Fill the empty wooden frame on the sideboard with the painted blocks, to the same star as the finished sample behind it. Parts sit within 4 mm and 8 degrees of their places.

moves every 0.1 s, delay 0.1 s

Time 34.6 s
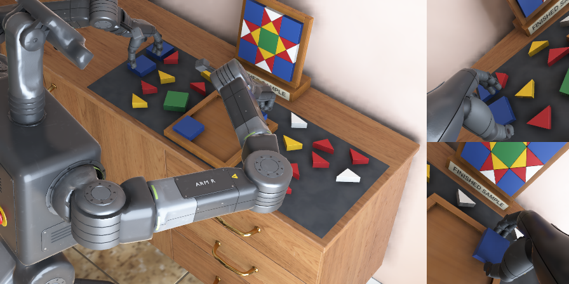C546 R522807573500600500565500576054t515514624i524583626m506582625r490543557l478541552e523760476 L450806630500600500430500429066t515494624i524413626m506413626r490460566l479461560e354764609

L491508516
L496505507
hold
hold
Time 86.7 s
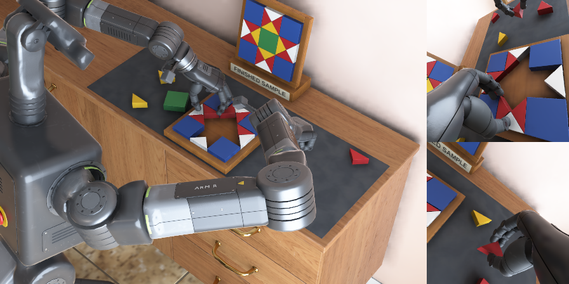C546 R540804541500600500567500574018t515529624i524561626m506562625r490541559l479541553e528731447 L495810583500600500401500512046t515484624i524424626m506423625r490459560l479461554e398750612

R458494528r499501499l500501499 L499481510500494500500t500494500i500504500m500503500r500501506l500500505
R454499531500499500500 L500481521500487500500i500505500m500505500
R454501531e494497541 L501486531500481500500t500494500m500505500
R459505527 L501493540500476500500t500498500m500501500
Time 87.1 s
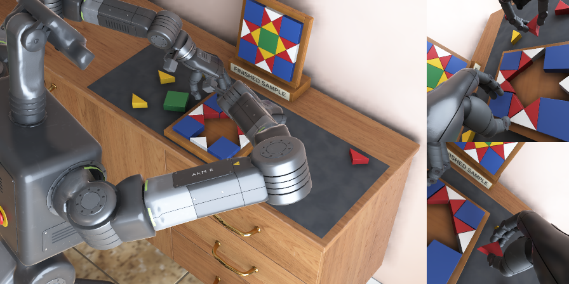C546 R522804553500600500566500575018t515529624i524561626m506562625r490542558l478542552e526730461 L495804591500600499400500495036t515479624i524428626m506427625r490460566l479461559e396747613

R464508524500499500500 L501497546501472500500t501494499i500504499m500503499r500499498l500500499
R474509517 L501500549501470500500t500501500i500501500m500501500r500500501l500500501e501497500
R485507510 L502501547501471500500t500497500i500502500m500503500r500500499l500500499e504497499
R493504503 L502505543501473500500t500502501i500498501m500500501r500500501l500500501e507501498
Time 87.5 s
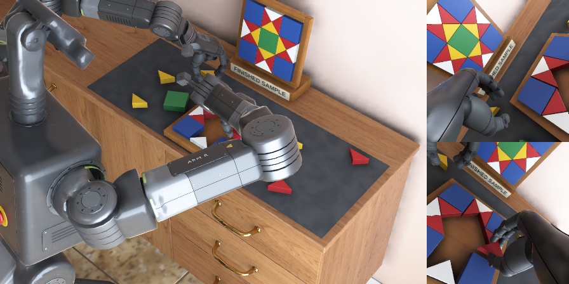C546 R510807561500600500566500575018t515529624i524561626m506562625r490542558l478542552e524732473 L495804611500600500411500455032t515477624i524430625m506429625r490460566l478461559e395746613

L501510536501477500500i500499500
L500512525500484500500t500501500
L500509514500491500500
L500504506501495500500
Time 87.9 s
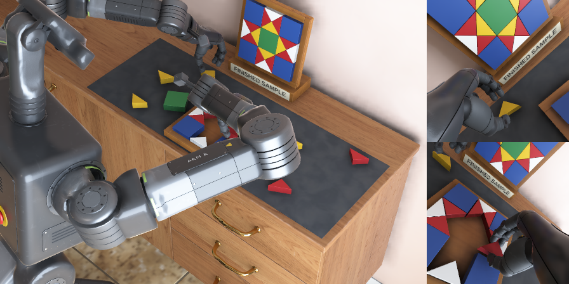C546 R510808561500600500566500575018t515529624i524561626m506562625r490542558l478542552e524732473 L495808623500600499424499434033t515477624i524430625m506429626r490460566l478461560e398748612

hold
hold
hold
hold
hold
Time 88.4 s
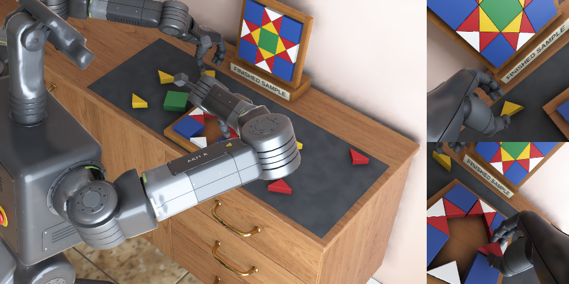C546 R510808561500600500566500575018t515529624i524561626m506562625r490542558l478542552e524732473 L495809624500600500426500433033t515477624i524430625m506429626r490460566l478461560e398748612

hold
R501499498
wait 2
R499499499
L500499499
R499499500500501500500 L501502499
R499499500 L501506499
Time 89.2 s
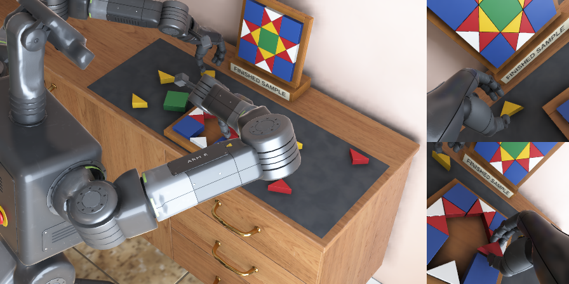C546 R510808560500600500566500575018t515529624i524561626m506562625r490542558l478542552e524732473 L496809624500600500426500433033t515477624i524430625m506429626r490460566l478461560e399749612

R499500500500501500500 L501512499
R499502500500501500500 L500515499t500498500i500503500m500504500
R499504500 L500513498t500492500i500508500m500509500
R500505499 L500509499t500496500i500504500m500503499
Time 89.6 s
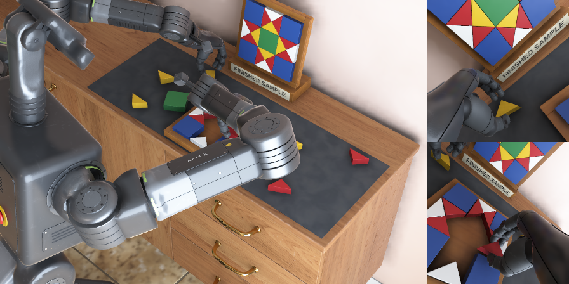C546 R510808561500600500567500574018t515529624i524561626m506562625r490542558l478542552e523733474 L496814624500600500426500433030t515476624i524431625m506431626r490460566l478461560e399752612

R501504495 L500503499t500494499i499503499m500503498r500500499l501500499
R502503493 Lt500493498i499503499m500503498r500500497l501500497
R502502493
R502501495t501506499i500497499m500498499 L499499499500499500500r500500497l501500497
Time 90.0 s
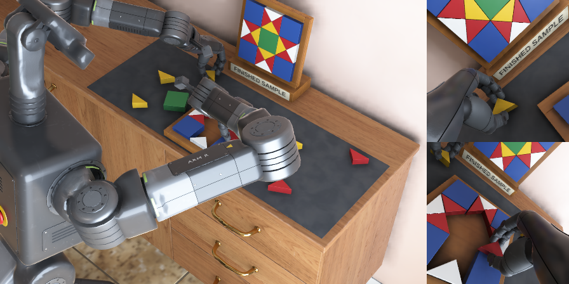C546 R510810560500600500567500574018t515529624i524561626m506562625r490542558l478542552e524734472 L496816624500600500426500433019t515470624i523436625m506435624r490460564l479461558e399752612

Rt500502500i500499500m500499500 Lm500503500r500500497l501500498
Rt500499500i500501500m500501500 L500497499l500500498
Rt500498500m500501500 L500492499r500500497l500500498
Rt500498500i499502500m500502500 L500485499l500499498
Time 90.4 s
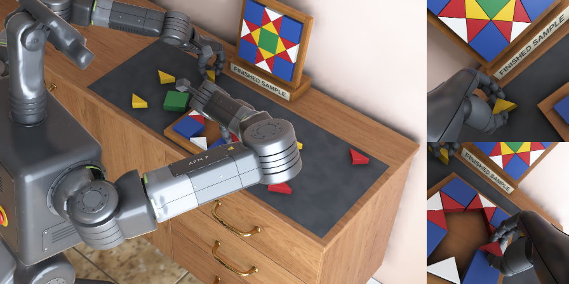C546 R511811559500600500567500574020t515528624i524562626m506563625r490542558l478542552e524734472 L496816624500600500426500433019t515470623i523436625m506436625r490460561l479461555e399752612

Rt500497500i499502500m500503500 L500478499e499488501
Rt500495500i500504500m500505500 L500474499r500499498l500499499e499486501
R500496498t500495500m500505500e499496501 L499476499e499489500
R500493499500501500500t500496500m500503500 L500480499e499492500
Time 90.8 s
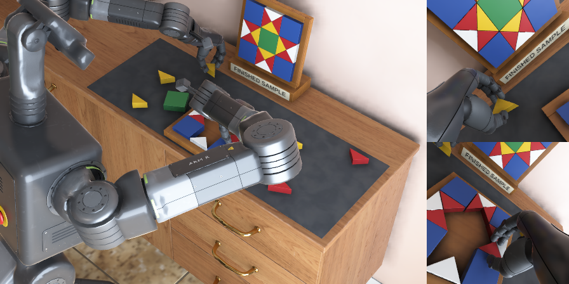C546 R511811559500600500567500574027t515524624i524566626m506567625r490542558l478542552e524734472 L496807624500600500426500433019t515470623i523436625m506436625r490459558l479460553e399747612

R504486498500502500500t500499500i500504500r500500502l500499502 L500487499t500496499r499499499l500499499
R511483497500504500500i500505499m500503500r500499505l500498503 L499495499
R523482495501509500500t500494500i500509499m500508500r500499504l500499502
R533488492500513500500i500508499m500508500r500500503l501498503 L500498498
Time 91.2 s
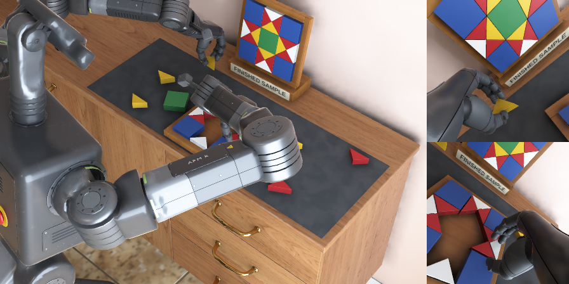C546 R514805558500600500570500571033t515522624i524570625m506570625r490541561l478540555e525731470 L496803624500600500426500433019t515470624i523436625m506436625r490458557l478459552e399746612

R546493489500518500500i500506500r500500502l501499503e502498491 L501498495
R556496487500521500500r500500502l501499503e502500492 L502498491
R564498485500524499500r500500502e502504495 L504498480500499500500
R567499484500526499500r500500502l500500502e501507501 L507499467500498500500
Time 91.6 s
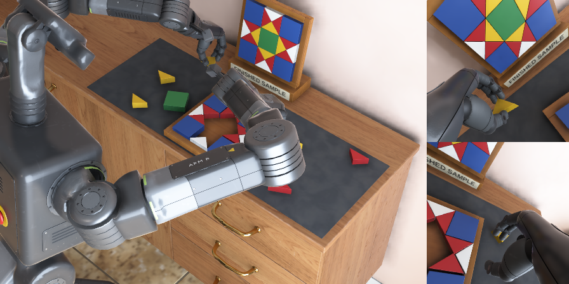C546 R535803554499600500587500550046t515516624i524578625m506577625r490541564l479539558e526731466 L497803622500600500426500432019t515470624i523436625m506436625r490458557l478458552e400746612

R568499484500527500500e500508506 L511499453500497500500
R568499484500526500500r500499501e499510512 L513499444500496500500
R565501485500525499500e497512517 L513500440500495500500
R560501487500523499500 L513500441500496500500
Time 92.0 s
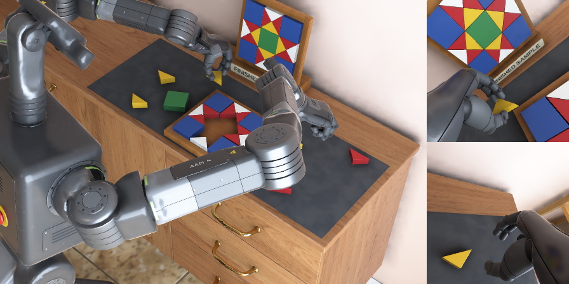C546 R564803549499600500599501514046t515516624i524578625m506577625r490540566l478539560e525734470 L502803602500600500430500429019t515470624i523436625m506436625r490458557l478458552e411745608

R550506489500520499500 L512505445500496500500m500504498r500499500
R538511491500516499500 L510509453500497500500
R526511494500511499500 L507509466500498500500
R515508497500506499500 L504507479e516503489
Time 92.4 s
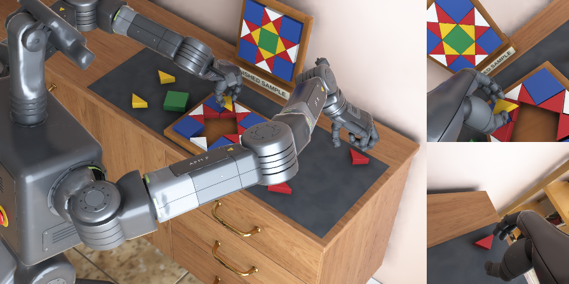C546 R584807545499600500599501487046t515516624i524578625m506577625r490540566l478539560e522742479 L508806581500600500433500425019t515470624i523436625m506437624r490458557l478458552e423748601

R506504499 L501503491500499500500m500502500
R500501500500501499500 Lt500497500i500501500r500500501l501501501
L499499500
R498498500 Lr500501502
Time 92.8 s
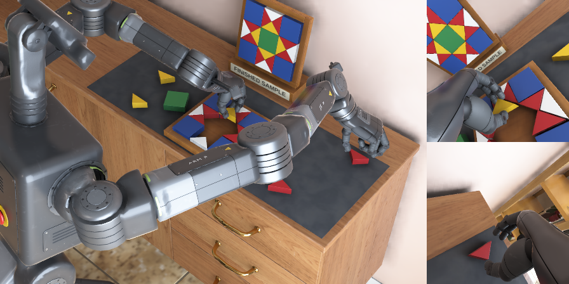C546 R587809545499600500599501483046t515516624i524578625m506577625r490540566l478539560e522744481 L509807577500600500434500425020t515471624i523436625m506436625r490458558l479459553e425747600

Ll500500501
hold
hold
R498498500 L498499501
hold
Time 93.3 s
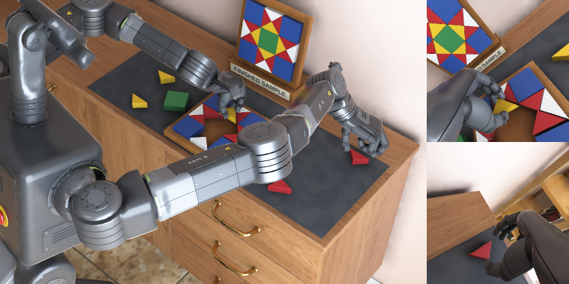C546 R587809545500600500599500483046t515516624i524578625m506577625r490540566l478539560e522744481 L509808577500600500434500425020t515471624i523436625m506436625r490458559l478459554e425747600

hold
hold
R498502499
R498506499 L499499500500499500500
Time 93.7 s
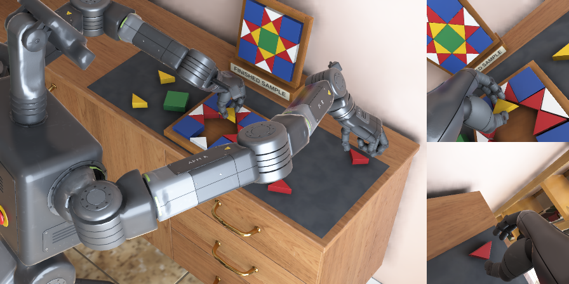C546 R586809545500600500599500483046t515516624i524578625m506577625r490540566l478539560e522744481 L508808577500600500434500425020t515471624i523436625m506436625r490458559l478459554e425748600

R499512499 L500500500
R499514499500499500500t500503500i500497500m500497500 L500501500
R498514500t500508500i500492500m500492500 L499504500
R498509499t500512500i500488500m500488500 L499505501
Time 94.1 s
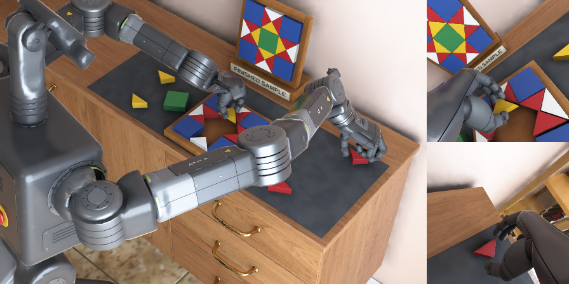C546 R586815545500600500599500484040t515519624i524574625m506574625r490540566l478539560e522747481 L509809578500600500435500424020t515471624i523436625m506436625r490458559l478459554e425748600

Rt500511500i500488500m500488500 L501505503
R499500499t500509500i500495500m500495500 L503503505
Rt500499500i499499500m500500499 L503502504
Rt501504499i499497499m500500499r500500499l501500499 L502500503
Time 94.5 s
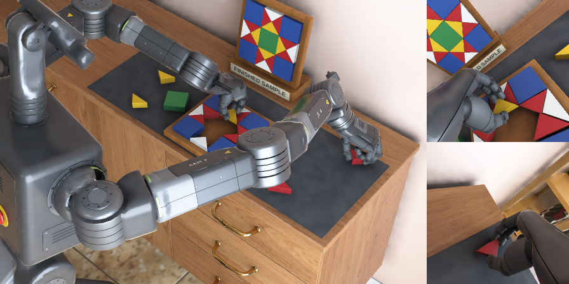C546 R586816545500600500599500484025t515526625i524567626m506565625r490540566l478539560e521748482 L510811579500600500435500424020t515471624i523436625m506436625r490458559l478459554e425749600

Rt501505498i499496499m500498499r500500497l501500497
Rt501508499i499494499m500497500 L500499500t501497499i500501500m500502499
Rt501507499r500500497l501500497 Lt500499500m500501500
R499497499r500500497l501501497 Lt500501500i500499500m500499500
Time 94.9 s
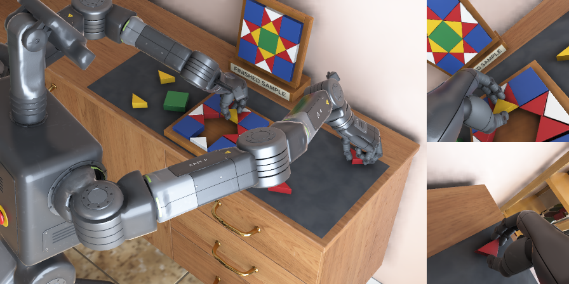C546 R586816545500600500599500484024t515526624i524567626m506564625r490540563l479539557e521748482 L510811580500600500435500424020t515471624i524436625m506437625r490458559l478459554e425750600

R499492499t501507498 Lt500501500i500498500m500498500
R499486499r500500497l500501498 Lt500502500i500497500m500497500
R496479500500499499500 Lt500502500i500496500m500497500
R492474501500497500500e502483495 Lt500502500m500497500
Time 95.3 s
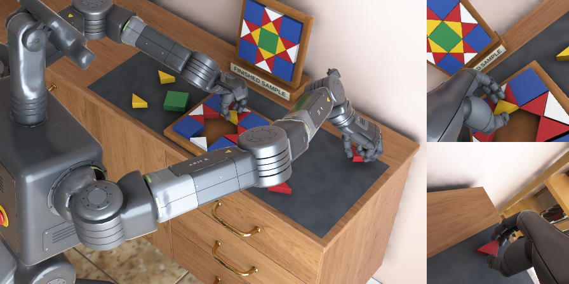C546 R586811545500600500599500484024t515527624i524567626m506564625r490540560l479540554e522745480 L510811580500600500435500424025t515473624i523433625m506434625r490458559l478459554e425750600

R485474503500493500500r500501498l500501499e503478489 L499496500t500502500i500498500
R477479505500489500500e505481485 L498493501r500500502l500500501
R466488508500484500500 L493486505500503500500m500499500r500502503l500500502
R457493510500480500500i499494498r500502499 L487482510500507500500t500503500i500498500m500497500r500501505l500500503
